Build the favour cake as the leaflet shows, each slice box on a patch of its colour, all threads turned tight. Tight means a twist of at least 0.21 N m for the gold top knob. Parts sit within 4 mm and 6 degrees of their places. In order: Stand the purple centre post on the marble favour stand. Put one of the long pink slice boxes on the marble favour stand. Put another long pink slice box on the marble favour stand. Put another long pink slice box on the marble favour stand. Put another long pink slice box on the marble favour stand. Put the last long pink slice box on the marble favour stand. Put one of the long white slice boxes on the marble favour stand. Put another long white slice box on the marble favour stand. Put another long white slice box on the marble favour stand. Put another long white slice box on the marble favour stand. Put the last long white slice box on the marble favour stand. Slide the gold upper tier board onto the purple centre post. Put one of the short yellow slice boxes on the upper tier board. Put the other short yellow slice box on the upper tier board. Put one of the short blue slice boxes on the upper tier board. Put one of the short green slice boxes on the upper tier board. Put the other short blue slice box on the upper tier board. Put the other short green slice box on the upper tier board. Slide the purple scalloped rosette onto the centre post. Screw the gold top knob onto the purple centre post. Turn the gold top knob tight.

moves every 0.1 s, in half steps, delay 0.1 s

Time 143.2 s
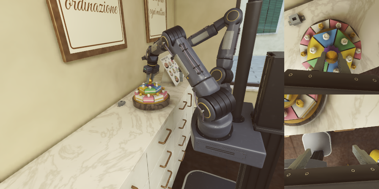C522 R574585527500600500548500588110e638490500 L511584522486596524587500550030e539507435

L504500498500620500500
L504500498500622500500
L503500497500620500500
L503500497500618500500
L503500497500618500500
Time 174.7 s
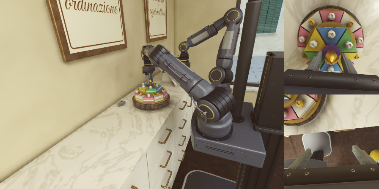C522 R574585527500600500548500588110e638490500 L511586521500600499448499415050e524526444

hold
L501482493
L499464483
L499448455
L497440424500500500540
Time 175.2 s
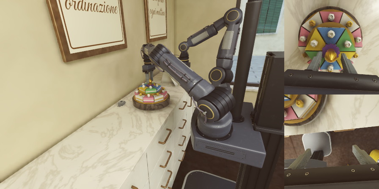C522 R574585528500600500548500588110e638490500 L511582520500600499448499415050e525525444

L495448394500500500540e475438396
L496462379500500500540
L497474376500500500540
L497478376499500498540
L496482391499500498531
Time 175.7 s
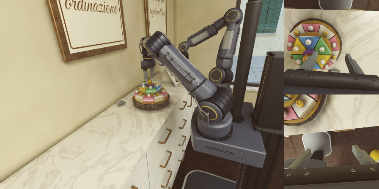C522 R574585527500600500548500588110e638490500 L510571495499600499448499415080e520510418

L497486413
R502500499 L500490437
L501494461
L501496480
hold
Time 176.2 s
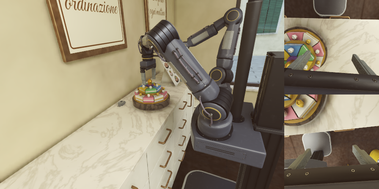C522 R574585527500600500548500588110e638490500 L509568475500600499448499415110e523502399

L501498497
hold
hold
hold
hold
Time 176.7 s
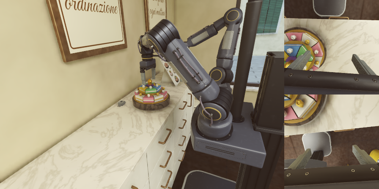C522 R574585527500600500548500588110e638490500 L509568474500600499448499415110e523502398

hold
hold
hold
hold
hold
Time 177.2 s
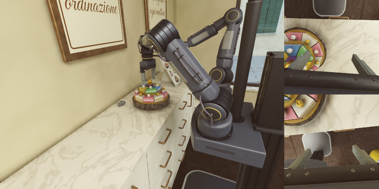C522 R574585527500600500548500588110e638490500 L509568474500600499448499415110e523502398

done
